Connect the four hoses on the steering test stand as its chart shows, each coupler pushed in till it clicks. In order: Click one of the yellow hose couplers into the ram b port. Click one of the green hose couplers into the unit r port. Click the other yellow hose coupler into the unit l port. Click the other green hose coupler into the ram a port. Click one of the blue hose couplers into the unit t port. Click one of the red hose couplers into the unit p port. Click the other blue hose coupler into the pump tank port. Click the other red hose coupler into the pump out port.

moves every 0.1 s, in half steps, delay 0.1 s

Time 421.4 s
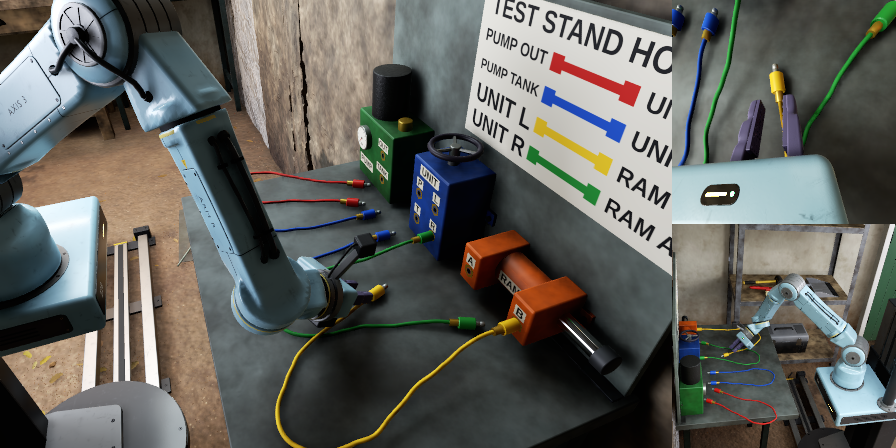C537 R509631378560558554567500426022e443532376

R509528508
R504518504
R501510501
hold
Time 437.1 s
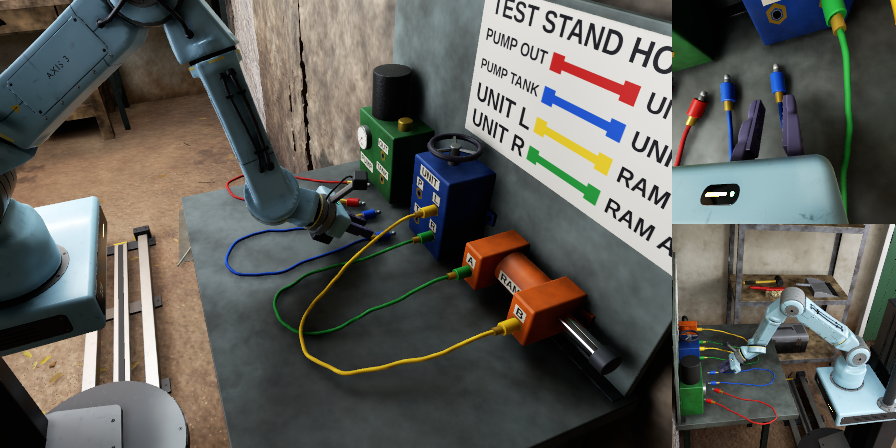C537 R512631416577558526532500405022e439528417

R510528504e517524499
R504518501e510514501
R503510503
hold
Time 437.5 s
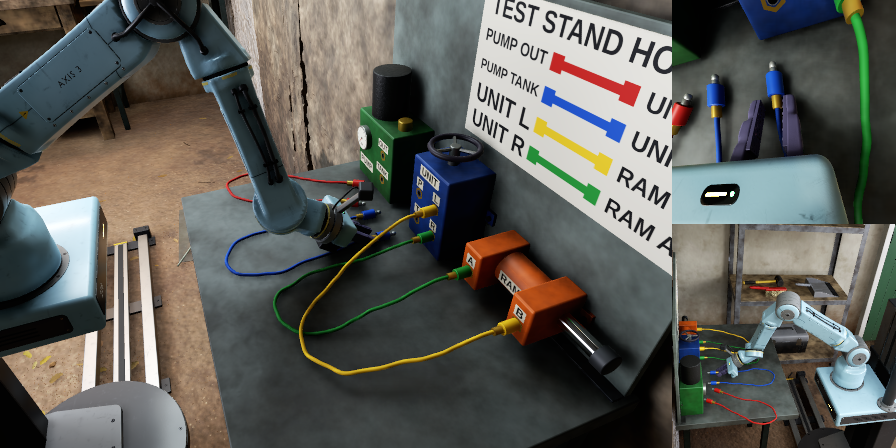C537 R514636417577558526532500405022e443533418

hold
R500502500499502501478
hold
R501502499500500500500
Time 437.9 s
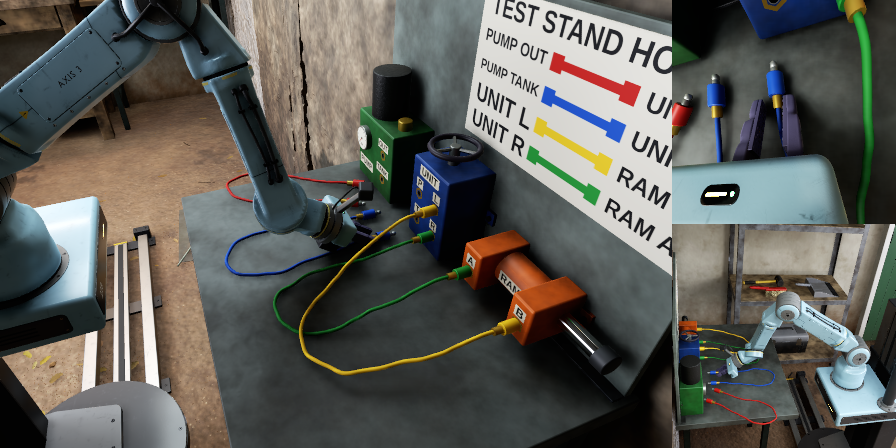C537 R514636418577558526532500405016e443533418

hold
hold
hold
hold
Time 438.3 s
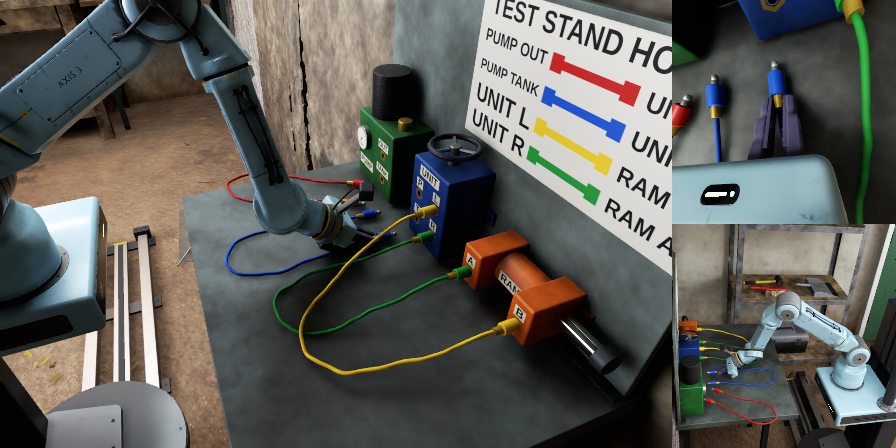C537 R514636417577558526532500405009e443533418

hold
R500488500
R501472499
R510462495500498500500
R519464491500494500500
